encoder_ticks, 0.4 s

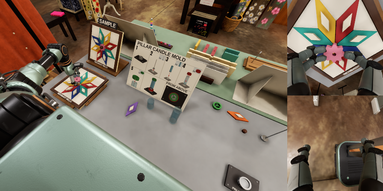R joints -41 15 72 25 -70 -107, -110 -312 631, -60 16 -78, -2 98 21, 126, tips 0 -75 146, 12 74 147, -12 74 147. L joints 5 64 55 65 -79 13, 363 713 910, 1 0 -100, -71 -71 -1, 39, tips 0 28 129, 12 -28 130, -12 -27 130. Torso joints 803. Base. Head 32 55. Camera 111 41 1553, 49 30 -82, 53 -85 0
1586,2213,2863,2336,1249,832,126,0,-75,146,12,74,147,-12,74,147,2108,2774,2673,2791,1145,2199,39,0,28,129,12,-28,130,-12,-27,130,803,0,0,2048,2411,2674

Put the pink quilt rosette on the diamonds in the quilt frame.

1587,2213,2862,2335,1249,833,126,0,-75,146,12,74,147,-12,74,147,2143,2741,2633,2750,1146,2182,24,0,22,127,12,-22,128,-12,-22,128,803,0,0,2048,2411,2674
